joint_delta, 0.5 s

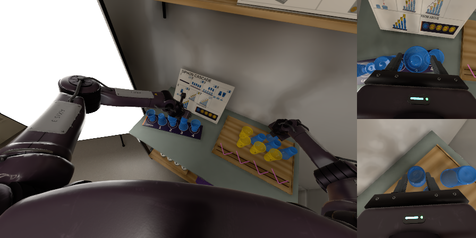R joints 36 48 -48 44 -29 -40 -66, 554 -621 844, 25 -53 -81, -90 -44 0, 48. L joints 82 21 -115 83 -33 -25 -59, 599 9 939, 51 -23 -83, -41 -91 0, 77. Torso joints 863. Base. Camera 128 4 1562, 56 5 -83, 9 -100 0

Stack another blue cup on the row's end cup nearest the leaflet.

R494521513539475484517499 L508505506511489499505500 B500500500
